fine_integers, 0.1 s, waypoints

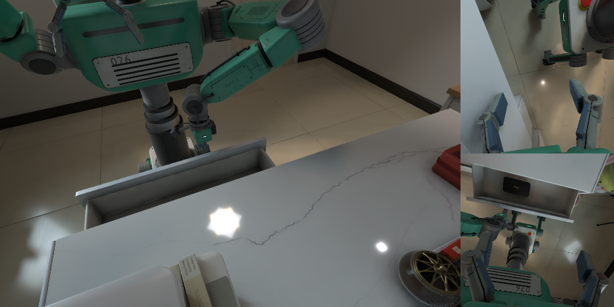R 394 -69 1074, 0 0 -100, 0 -100 0, 116. L 305 102 654, 0 0 -100, -100 0 0, 95. Base. Camera 908 -3 1220, -69 23 -68, 36 93 -5
39434,-6877,107364,31406,-4,-8,11600,30483,10228,65395,-22163,22248,74,9495,0,0,0

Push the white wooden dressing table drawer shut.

39495,-6800,107352,31406,-4,-8,11600,33706,10297,65512,-22294,22160,-49,9490,20,-9,0
